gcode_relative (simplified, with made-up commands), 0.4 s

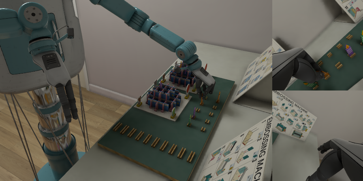R 473 19 329, 0 0 -100, 100 0 0, 96, tips 15 -12 123, 21 106 124, 4 106 125. L 371 619 67, 0 0 -100, -86 -51 0, 0, tips 15 -38 125, 17 -51 125, 6 -44 69. Base. Camera 1008 -53 710, -73 38 -56, 48 88 -3

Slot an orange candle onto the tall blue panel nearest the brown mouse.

T2 G91 G1 X-18.4 Y-31.3 Z40.0 A0.5 B-0.2 C0.6 S0.0
T2 M100 (middle) 0.0 0.0 -3.9
